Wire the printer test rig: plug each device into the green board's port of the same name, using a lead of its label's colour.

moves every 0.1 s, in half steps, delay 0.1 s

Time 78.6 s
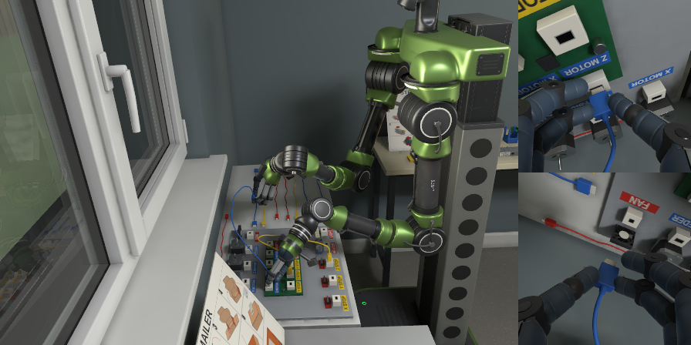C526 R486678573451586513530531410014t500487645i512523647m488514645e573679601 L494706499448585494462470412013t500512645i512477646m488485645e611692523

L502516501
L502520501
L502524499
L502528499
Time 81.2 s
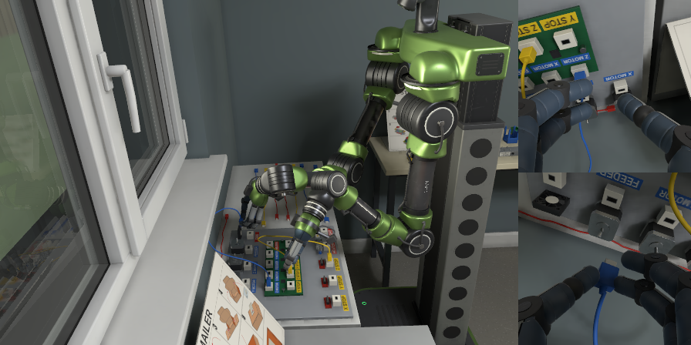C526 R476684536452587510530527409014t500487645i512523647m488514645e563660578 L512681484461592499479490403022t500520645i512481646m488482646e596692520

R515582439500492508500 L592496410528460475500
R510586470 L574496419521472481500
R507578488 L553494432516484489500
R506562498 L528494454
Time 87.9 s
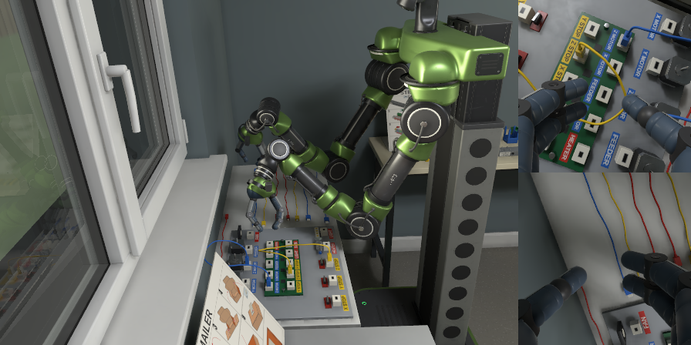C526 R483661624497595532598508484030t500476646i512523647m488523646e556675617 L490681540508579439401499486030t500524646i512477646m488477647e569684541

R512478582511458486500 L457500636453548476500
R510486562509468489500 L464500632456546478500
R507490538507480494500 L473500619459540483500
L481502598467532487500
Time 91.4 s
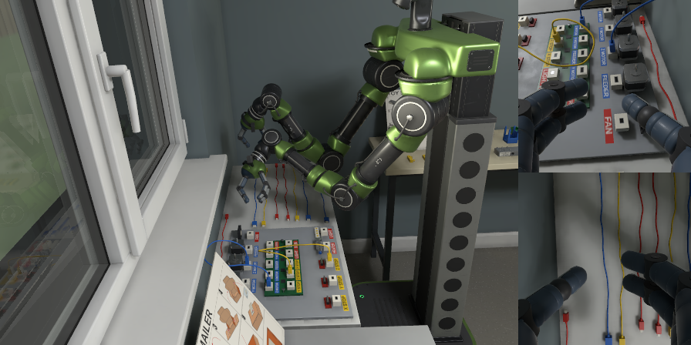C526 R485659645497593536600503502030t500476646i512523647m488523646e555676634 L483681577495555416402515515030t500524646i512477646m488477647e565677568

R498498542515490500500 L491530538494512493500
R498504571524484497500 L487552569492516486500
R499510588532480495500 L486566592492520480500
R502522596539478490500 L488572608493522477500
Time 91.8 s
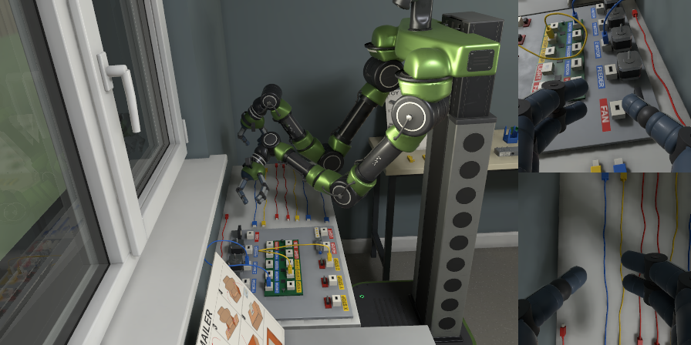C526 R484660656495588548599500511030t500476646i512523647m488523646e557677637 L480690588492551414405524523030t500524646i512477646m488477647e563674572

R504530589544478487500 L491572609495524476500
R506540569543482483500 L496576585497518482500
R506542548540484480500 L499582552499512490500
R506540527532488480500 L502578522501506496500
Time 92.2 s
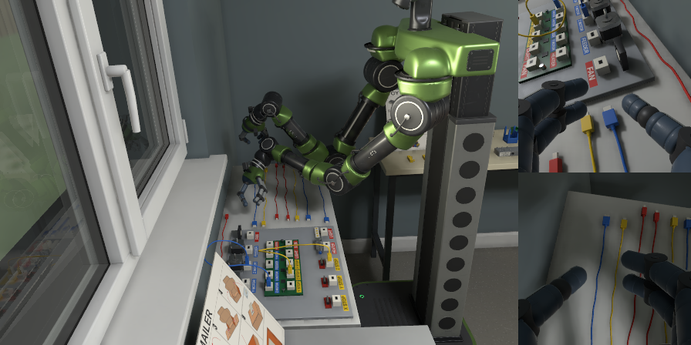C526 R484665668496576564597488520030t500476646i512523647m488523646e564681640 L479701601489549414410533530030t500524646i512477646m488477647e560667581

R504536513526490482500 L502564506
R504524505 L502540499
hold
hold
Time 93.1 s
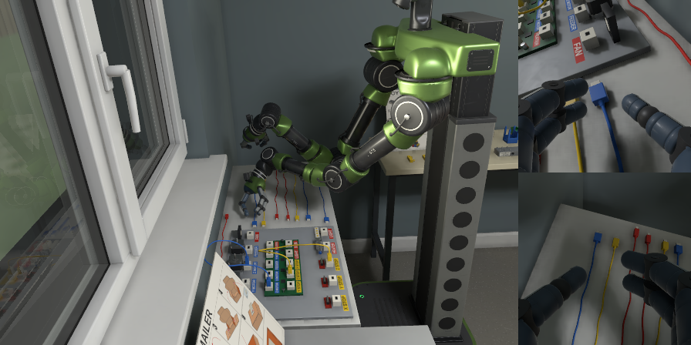C526 R485670670499569572595478522030t500476646i512523647m488523646e568683640 L479710600488550414411533531025t500521646i512480646m488480647e561668580

L504516459t500492497i500505498m500506498
L504520465t500499500i500501500m500501500
L503520476
L502518487i500499501
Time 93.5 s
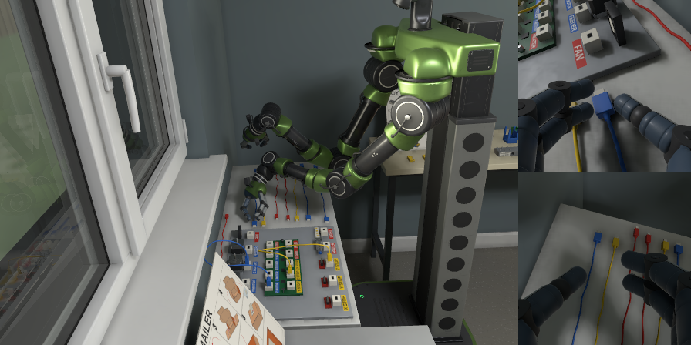C526 R485670670499569572595478522030t500476646i512523647m488523646e568683640 L480713595488550414411533532018t500518645i512482646m488483646e563672576

L502514493
hold
hold
Lm500499500
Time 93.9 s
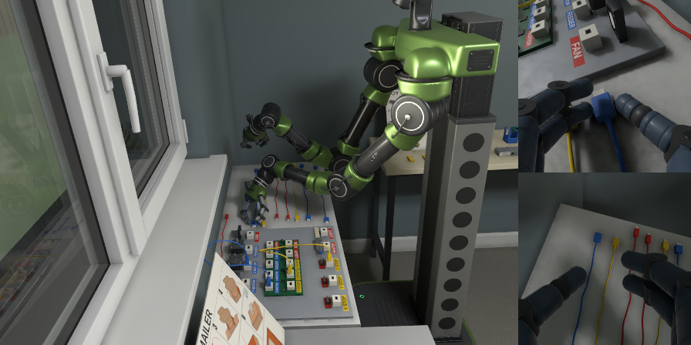C526 R485670670499569572595478522030t500476646i512523647m488523646e568683640 L479715594488550414411533531019t500518645i512482646m488483647e563672576

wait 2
L503504497i500495501m500519493
Li500495500m500520491
Li500496500m500518492
Lm500511495
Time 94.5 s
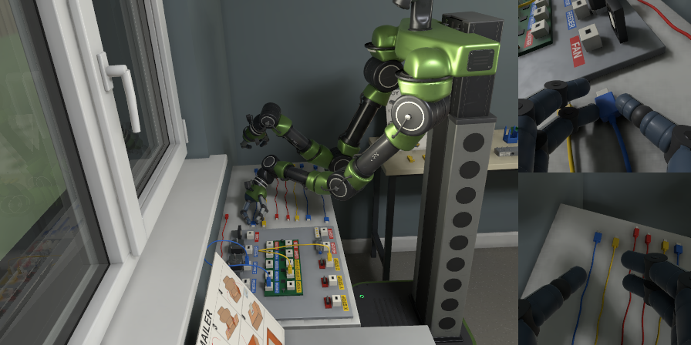C526 R485670670499569572595478522030t500476646i512523647m488523646e568683640 L480714594488550414411533531018t500519645i512478647m488491644e563672576

Lm501509496
Lm501508496
Lm501508496
Lt500501501m501508497
Lm501508497
Lm502508497
Lt500502501m502508497
Lm502508497
Lm502508497
Lm502508497
Lt500481496m500513494
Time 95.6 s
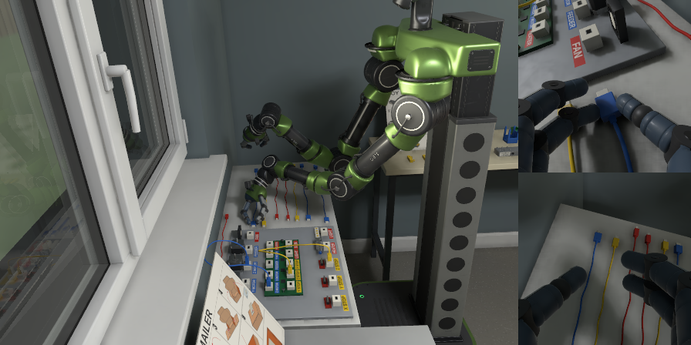C526 R485670670499569572595478522030t500476646i512523647m488523646e567683640 L480714594488550414411533531018t500519645i512477647m488490644e563672576

Lt500480495
hold
Lt500485495m500517492
Lt500488495m500519491
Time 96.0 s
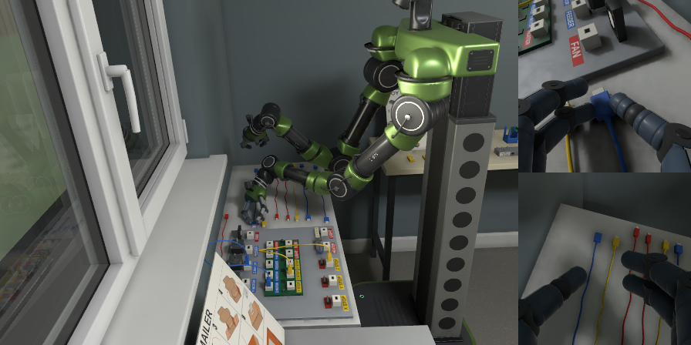C526 R485670670499569572595478522030t500476646i512523647m488523646e567683640 L479715594488550414411533531014t500513646i512477647m488486645e563672576

hold
Lm501519491
Lm501519491
Lm501519491
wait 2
Lt500481492
Lt500480491
hold
Lm500521490
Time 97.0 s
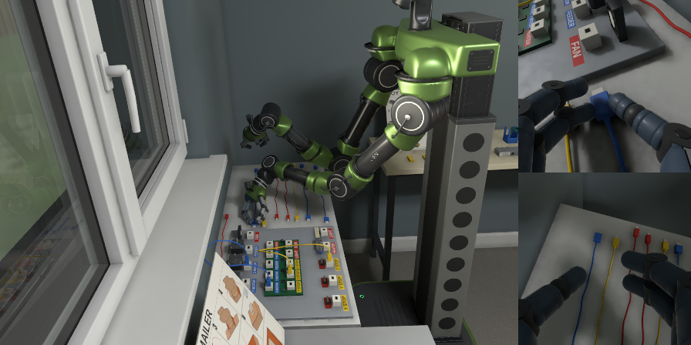C526 R485670670499569572595478522030t500476646i512523647m488523646e568683640 L479715594488550414411533531013t500511645i512477647m488484645e563672576

Lt500483492
Lt500484492
Lm500523489
hold
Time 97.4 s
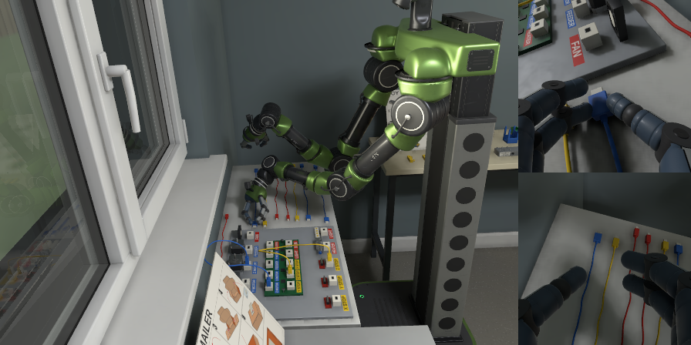C526 R485670670499569572595478522030t500476646i512523647m488523646e568683640 L480715594488550414411533531013t500510645i512477647m488484645e563672576

hold
L503484495507496504500
L502468491516490510500
L501458483527482519500
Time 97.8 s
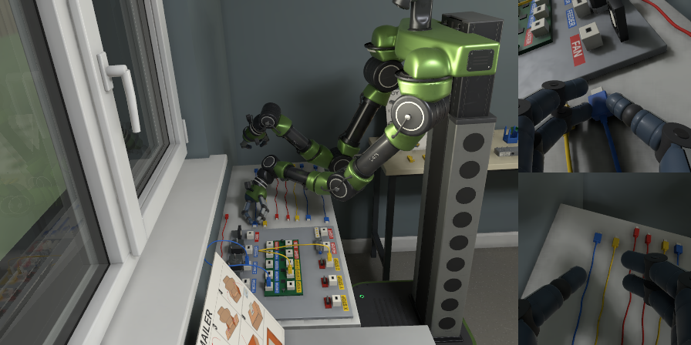C526 R485670670499569572595478522030t500476646i512523647m488523646e568683640 L480713594489552416410531531013t500510645i512477647m488484645e563673575

L504460478537474525500
L505470474545466530500
L505476474548462536500
R502502499 L505480474551460537500
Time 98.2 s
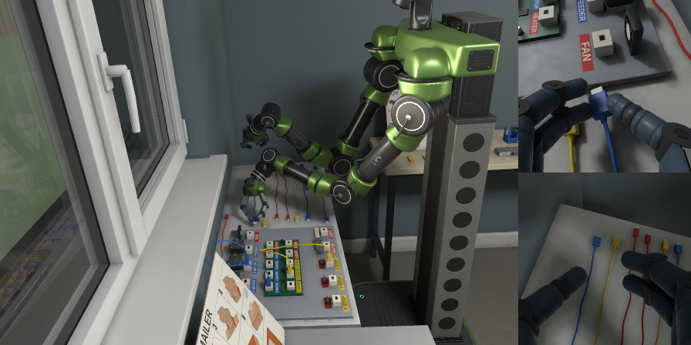C526 R485670670499569572595478522030t500476646i512523647m488523646e568683640 L480708590493571430402507517013t500510645i512477647m488483646e565677569

R501506502502498499500 L505480475551460539500
R498520509502496499500 L505478475551460539500
R496536516502494499500 L506476479549460539500
R492556521502492499500 L508472479549460538500
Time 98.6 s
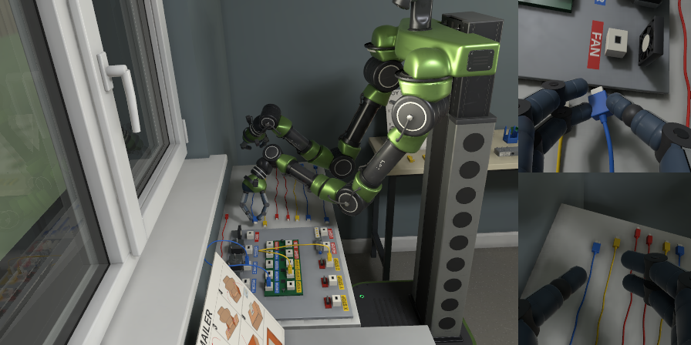C526 R484674672498568573595478524030t500476646i512523647m488523646e569684641 L481705587488587452402483493013t500510645i512477647m488483646e569681563

R488572524506490498500 L509470483547458538500
R485584521511488497500 L510468484547456540500
R486592515520488496500 L511466488546454541500
R489590503528486496500 L512466492543454539500
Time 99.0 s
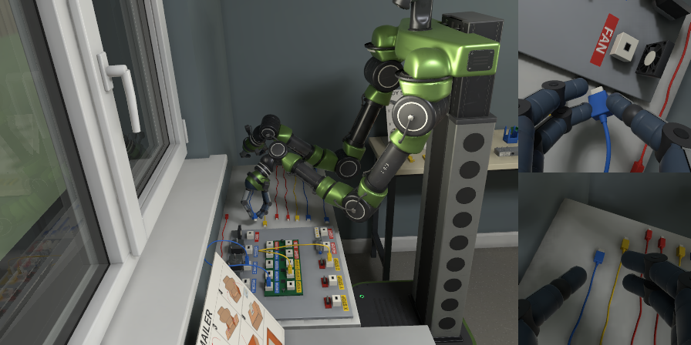C526 R481687675495563577592474528030t500476646i512523647m488523646e576687642 L482700585477593472413468463013t500510645i512477647m488483646e573684558

R491586492532486495500 L512468498543452537500
R495580489528488496500 L511472507540450536500
R497576489520490498500 L507474515540450536500
R498568492512494498500 L504476520538450537500
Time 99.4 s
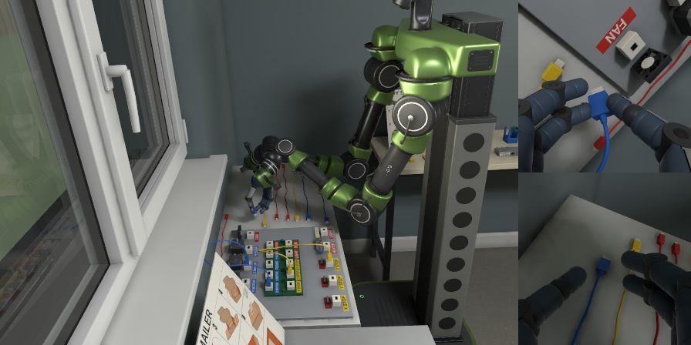C526 R480699674492552585590468529030t500476646i512523647m488523646e583689641 L483696587465593485432464437013t500510645i512477647m488483646e576685557

R501558496 L501478523538450535500
R501546498 L501482523532456530500
R502538499 L498484520526464524500
R502524499 L497490511515476514500
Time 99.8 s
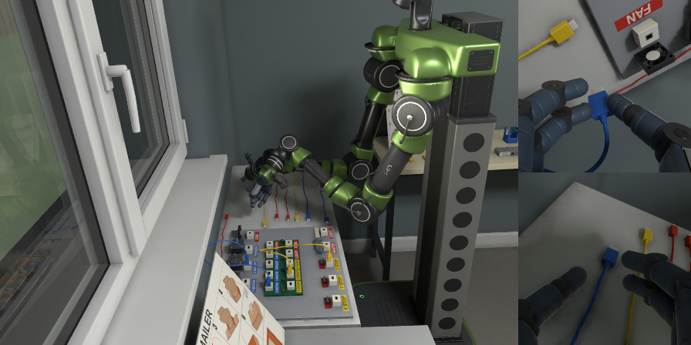C526 R480708674491550586590466529030t500476646i512523647m488523646e585690641 L482693591451587492459469414013t500510645i512477647m488483646e576685558

R502512499
hold
hold
L504498499
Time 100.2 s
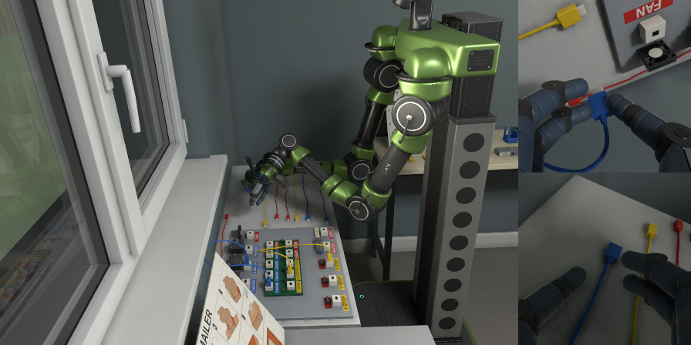C526 R480709674491550586590466529030t500476646i512523647m488523646e586690641 L482692591450586491463470412013t500510645i512477647m488483646e576685559

hold
R502500506t500503499i500498499m500498499
R503502518501502502500t500512496i500492498m500492498
R503506532501504502500t500504499i500497500m500497500
R506508546500506500500t500512496i500491498m500491498
R505510551500508500500t500496502i500502501m500502501
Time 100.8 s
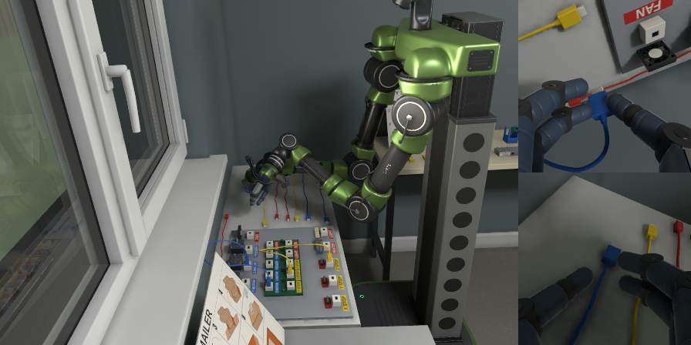C526 R480710678492550586590467528017t500483643i512518646m488518646e586690642 L482692591450586491463470412013t500510645i512477647m488483646e576685559

R504512549500508500500t500495502
R503516539
R504518526
R502516514
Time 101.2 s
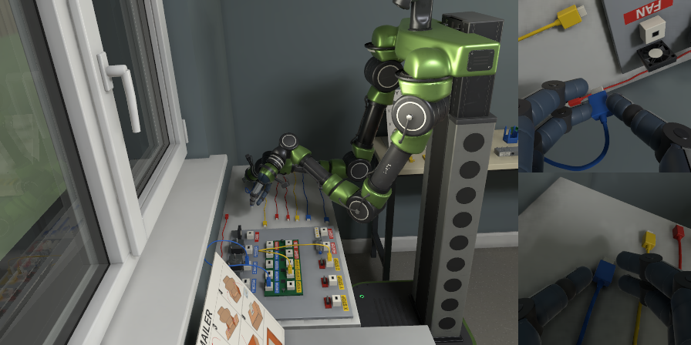C526 R481712685495550587591467524023t500479645i512519646m488520646e585690643 L482692591450586491463470412013t500510645i512477647m488483646e576685559

R502514508
R502510501
hold
hold
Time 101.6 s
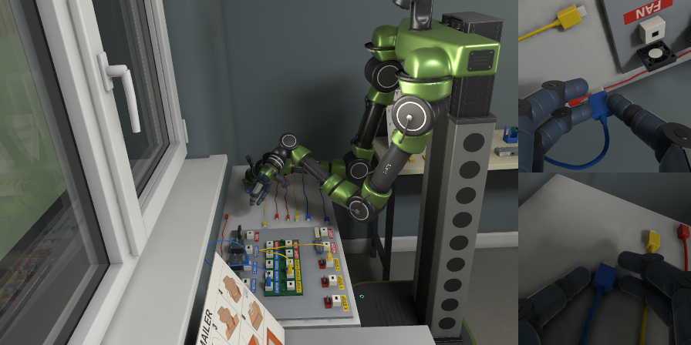C526 R480714686495549587591467524023t500479645i512520646m488520646e586690644 L482692591450586491463470412013t500510645i512477647m488483646e576685559

Ri500503500m500491500
Rm500480492
Rt500514499m500480491
Rt500518497m500480490
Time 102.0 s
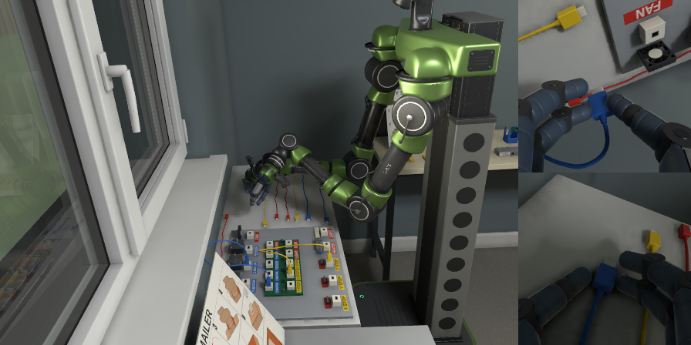C526 R480714686494549587591468524019t500480645i512522646m488510644e586690644 L482692591450586491463470412013t500510645i512477647m488483646e576685559

Rm500481489
Rm500480489
Rt500513496m500479488
hold
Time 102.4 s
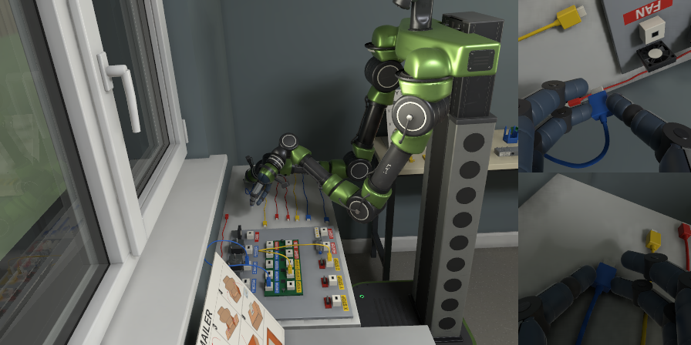C526 R480715686494550587591467525016t500484646i512523646m488511644e586690644 L482692591450586491463470412013t500510645i512477647m488483646e576685559

hold
R502504501
hold
Rt500507498m500489495
R504502501t500499500m500499500
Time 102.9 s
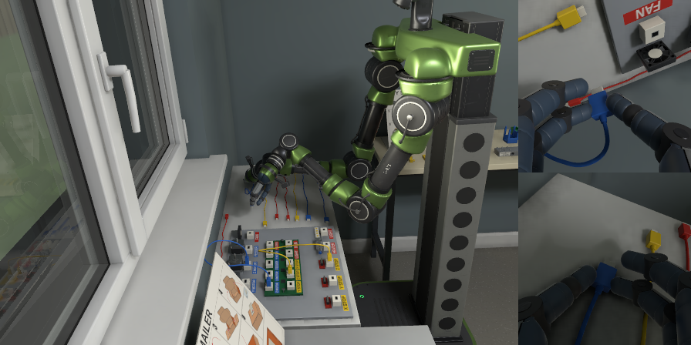C526 R480715686494550587591467525016t500484647i512523646m488511644e586690644 L482692591450586491463470412013t500510645i512477647m488483646e576685559

Rt500498500i500502500m500501500
R502500501t500497500i500503500m500502500
R502498501t500495500i500505500m500503500
Rt500488500i500507500m500508500
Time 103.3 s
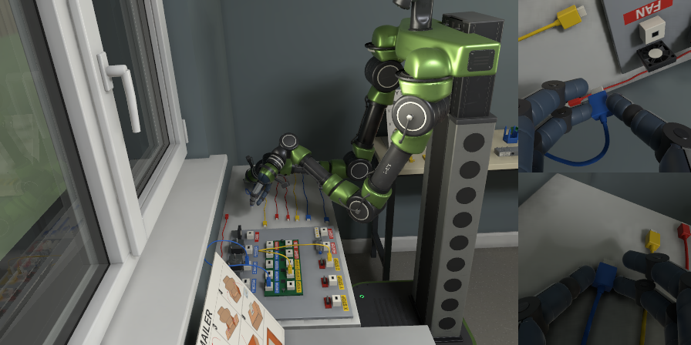C526 R481714686495550587591467524020t500483646i512525646m488515645e586690644 L482692591450586491463470412013t500510645i512477647m488483646e576685559

R502496499t500487499i500504500m500511501
Rt500488499i500501500m500508501
Rt500490500i500496500m500505502
hold
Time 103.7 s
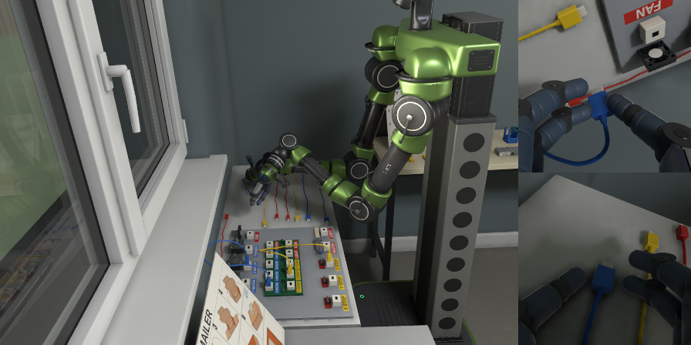C526 R481714686495550587591467524035t500474644i512528646m488524646e586690644 L482692591450586491463470412013t500510645i512477647m488483646e576685559

hold
hold
R499496498
R499488496t500496502
R498478486
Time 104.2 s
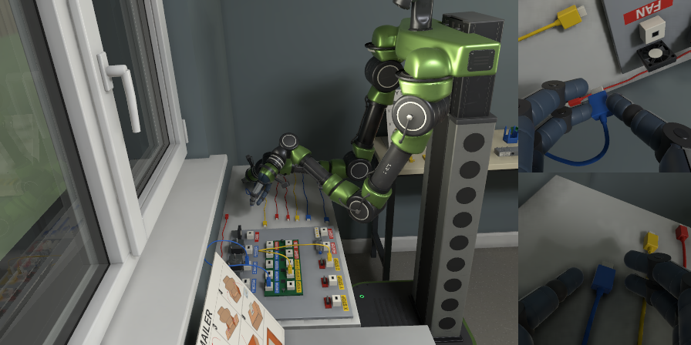C526 R481714686495550587591467524037t500471645i512525646m488525647e585690644 L482692591450586491463470412013t500510645i512477647m488483646e576685559

R496472472t500499501
R493476454t500504500
R490484445500502500500t500505499
R493494456
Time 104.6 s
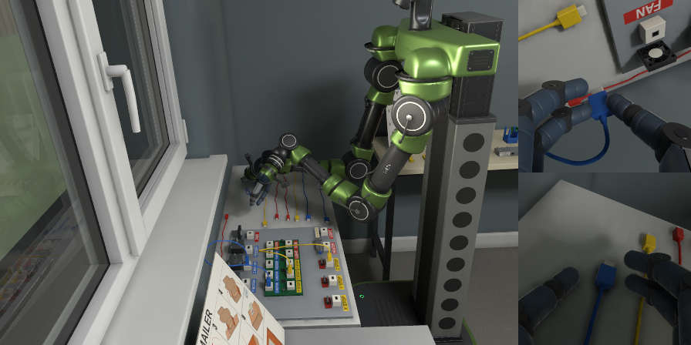C526 R480710682495550587591467525037t500470646i512525646m488525647e584689642 L482692591450586491463469412013t500510645i512477647m488483646e576685559

R496496474
Rt500501500
hold
hold
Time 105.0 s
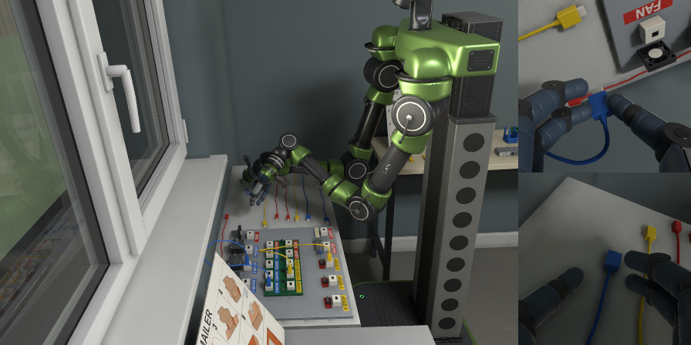C526 R479710677496550587591467524034t500474645i512525646m488525647e582689641 L482692591450586491463470412013t500510645i512477647m488483646e576685559

R508498512500496500500t500504500i500496500m500495500
R512500526500492500500t500504499i500498499m500497499
R517508543500492500500t500513496i500490498m500489497
R514514548498492501500t500503499i500498499m500497499
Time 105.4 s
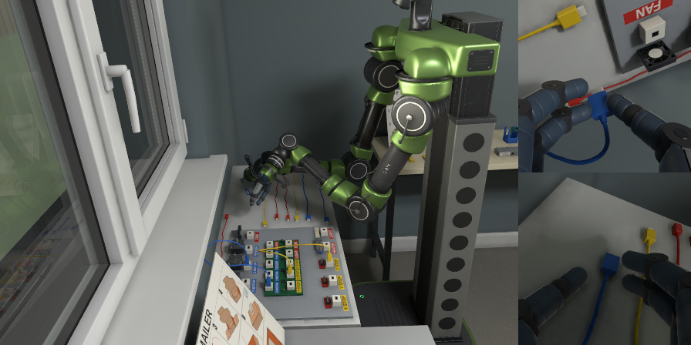C526 R480710681493550586590467526025t500479644i512522646m488521646e585690643 L482692591450586491463470412013t500510645i512477647m488483646e576685559

R510522541t500512496i500491498m500490497
R506524525t500496502i500502501m500503501
R503522511t500505499i500495499m500496499
R502516506t500493503i500504502m500505502
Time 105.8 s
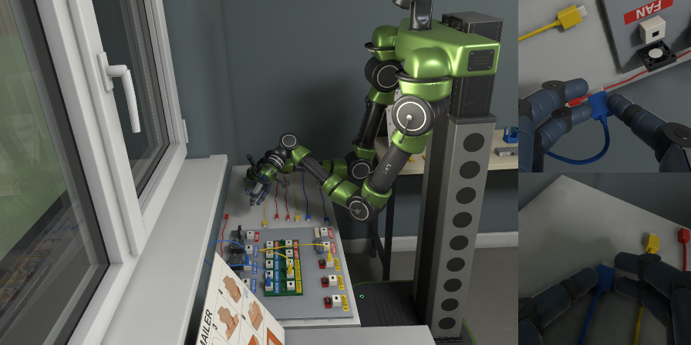C526 R481714686491551586590467529017t500483644i512518645m488517645e588690644 L482692591450586491463470412013t500510645i512477647m488483646e576685559

R502510501
Rt500493503m500505502
Rm500503501
Rt500493502m500501500 L500500500
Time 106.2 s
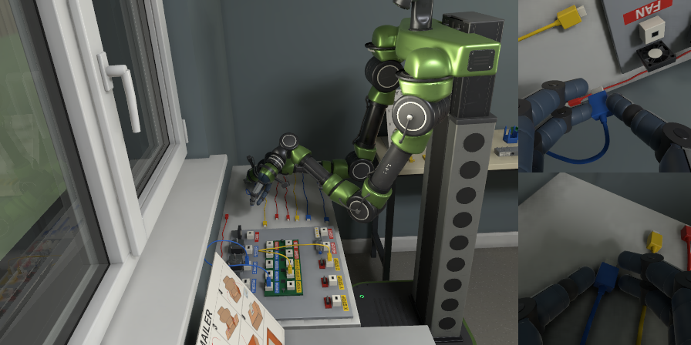C526 R481715686491550586590467529020t500483644i512520647m488520647e588690644 L482692591450586491463470412013t500510645i512477647m488483646e576685559

Rt500492502
Rt500491502
Rt500498501i500503500m500484496
Rt500503501m500480492
Rt500519496i500502500m500480491
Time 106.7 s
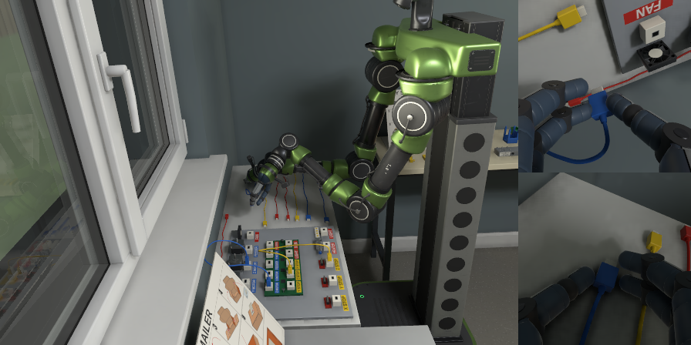C526 R481715686491550586590467529017t500483644i512522647m488513645e588690644 L482692591450586491463470412013t500510645i512477647m488483646e576685559

Rt500518496m500481490
Rm500481490
Rt500514495
Rt500513495m500478489
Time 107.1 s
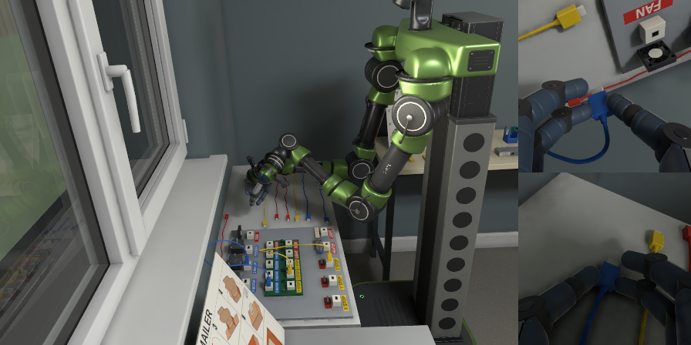C526 R481715686491550586590467529014t500487646i512523647m488515645e588690644 L482692591450586491463470412013t500510645i512477647m488483646e576685559

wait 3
Rt500518492m500479490
Rt500519491
hold
Rt500518492
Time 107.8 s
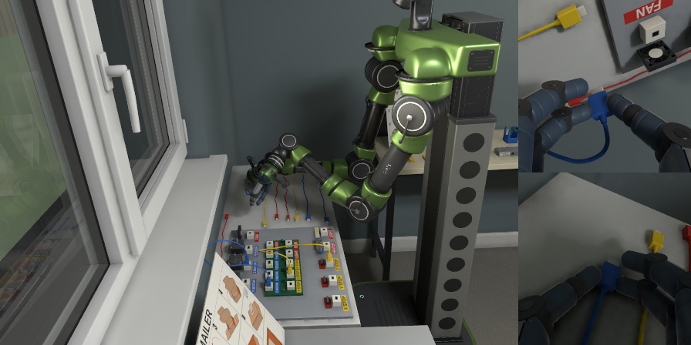C526 R481715686491550586590467529013t500489645i512523647m488516645e588690644 L482692591450586491463470412013t500510645i512477647m488483646e576685559

Rm500477489
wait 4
R505482494497506505500
R506464484491512511500 L501498498
R507448467481522520500 L503490495502500501500
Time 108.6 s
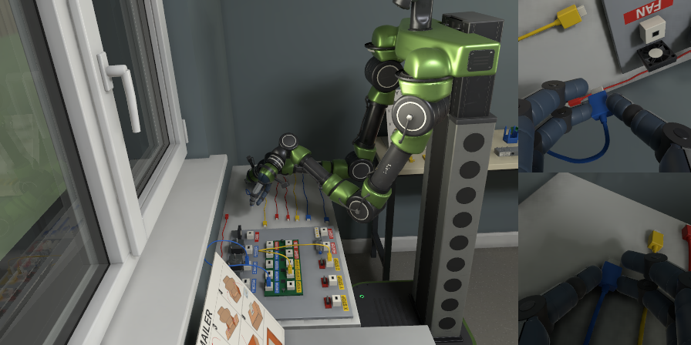C526 R481714686492551586591468528013t500489645i512523647m488516645e587690644 L482692591450586491463470412013t500510645i512477647m488483646e576685559

R510448451473530529500 L505480488
R513454438467536535500 L507468481502502501500
R512460430462540541500 L508462472502502501500
R509464424461540543500 L512458463502502501500
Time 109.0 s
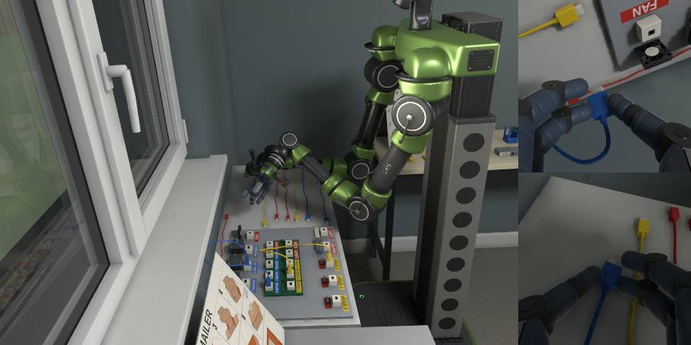C526 R483707678496563578598487516013t500490645i512523647m488516645e586690642 L483689589450586493462470412013t500510645i512477647m488483646e576685558

R508468422459542544500 L513458452504502501500
R506468421459542544500 L516462443504502501500
R505468419459542544500 L518468436504504501500
R505464419459542544500 L521476429
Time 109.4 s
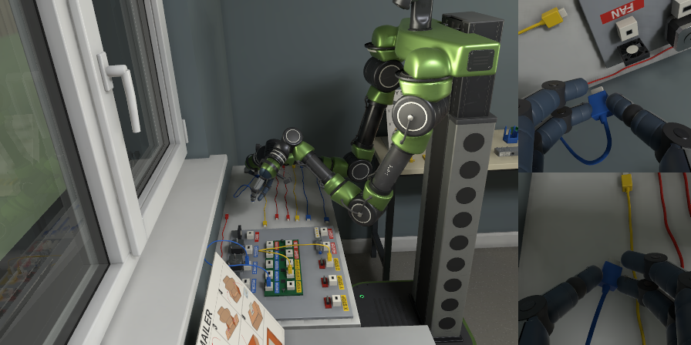C526 R484701664494580560598515489013t500490645i512523647m488516645e584689640 L485682581449586496461473412013t500510645i512477647m488483646e577686554

R504462417459542544500 L520482427502504501500
R504456417461542543500 L521488425502502501500
R507454419461542543500 L521492425502502501500
R509452418460544541500 L522496427502502501500
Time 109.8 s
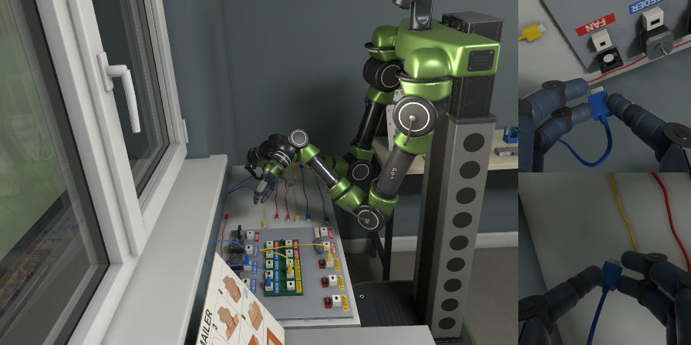C526 R484696651487588545588531465013t500490645i512523647m488516645e583689638 L488680570449586498459474412013t500510645i512477647m488483646e582689548

R511452419460544541500 L522498427
R512454421460544541500 L521498431502502499500
R512458423460544541500 L520498434
R511462426460544541500 L518498442502500499500
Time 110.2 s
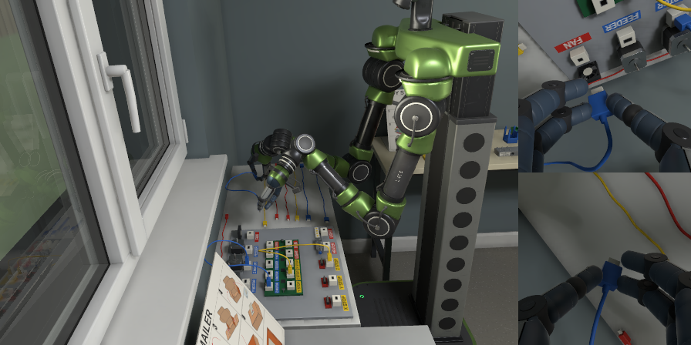C526 R485689638474592529568539437013t500490645i512523647m488516645e582688634 L491680558449586500458475413013t500510645i512477647m488483646e587691542

R510466430460542541500 L516498449
R507472441465536538500 L514498456502500501500
R507478454472528531500 L512496463
R504486472481518520500 L510498476
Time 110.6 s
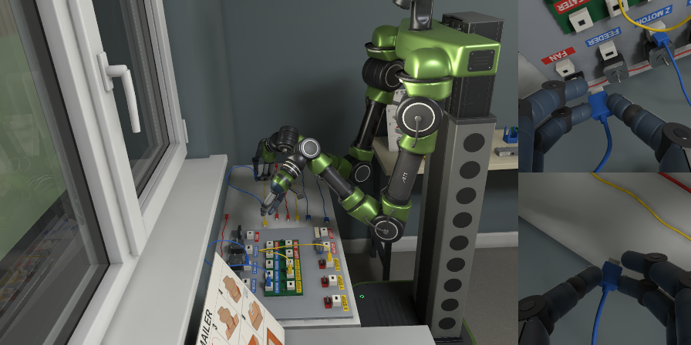C526 R486683627459589517542536417013t500490645i512523647m488516645e582688632 L493680550448586501458476412013t500510645i512477647m488483646e590691539

hold
L503498497
hold
hold
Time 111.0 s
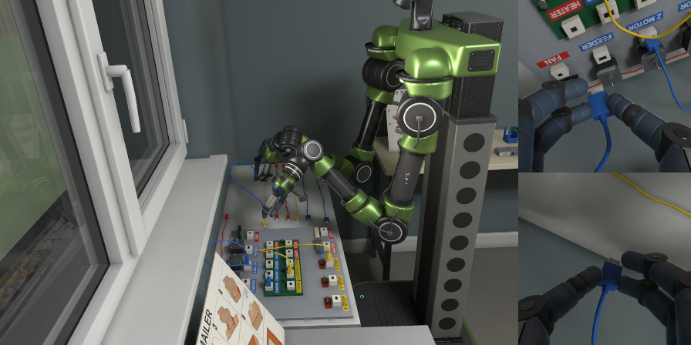C526 R486682624454587514535533412013t500490645i512523647m488516645e582688631 L494680548448586501458476412013t500510645i512477647m488483646e591692539

hold
hold
hold
R502500501 L501498502
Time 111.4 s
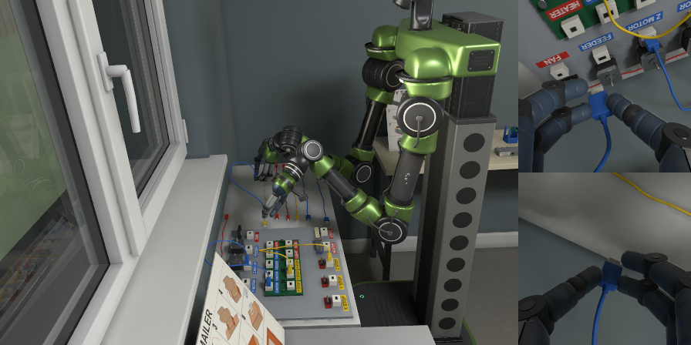C526 R486682624454588514535533412013t500490645i512523647m488516645e582688631 L494679548448586501458476412013t500510645i512477647m488483646e591692539

hold
hold
R502498501
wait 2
B500504500
B499516500
